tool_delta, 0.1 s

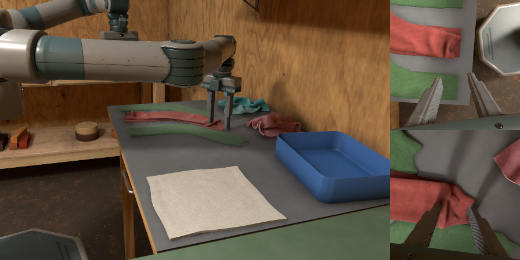R 94 384 1095, 0 100 0, 83 0 -56, 54. L -262 265 1225, 4 100 -8, -86 -1 -51, 48. Base. Camera 1203, 1 35 94, 100 -3 0

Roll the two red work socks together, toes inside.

R500496499501500500500 L500500500 B500500500
